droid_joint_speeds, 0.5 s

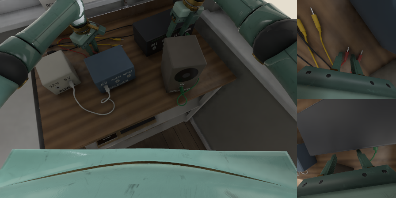R joints 82 12 -61 45 107 -105 32, 647 -110 872, -1 26 -96, 49 -84 -23, 62. L joints 69 25 -55 57 91 -110 -58, 618 262 792, 1 0 -100, -90 44 0, 26. Torso joints 275. Base. Head 0 66. Camera 152 1 1287, 41 0 -91, 1 -100 0

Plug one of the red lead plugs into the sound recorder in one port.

[0.00, 0.00, 0.00, 0.00, 0.00, 0.00, 0.00, 0.44, 0.00, 0.00, 0.00, 0.00, 0.01, -0.01, 0.01, 1.00, 0.000, 0.000, 0.000, 0.000, 0.00, 0.00]
